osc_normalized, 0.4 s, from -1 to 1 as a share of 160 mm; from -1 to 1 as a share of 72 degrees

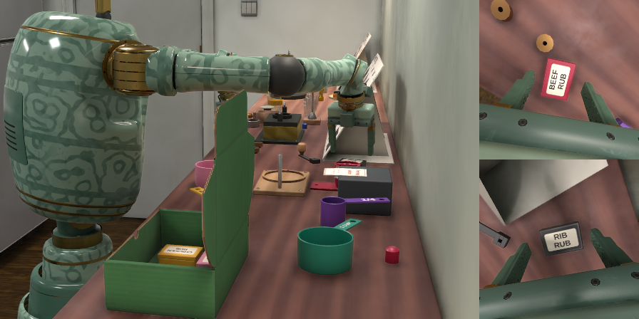R 660 -275 53, 16 11 -98, 57 -82 1, 89. L 474 -14 55, 20 -6 -98, -27 -96 0, 70. Base. Camera -451 -1606 438, 49 84 -24, 87 -50 0

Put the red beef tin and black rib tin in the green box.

[-0.002, -0.004, -0.196, 0.000, 0.004, 0.007, 0.11, 0.000, 0.000, -0.201, 0.001, 0.003, 0.000, 0.46, 0.000, 0.000, 0.000]
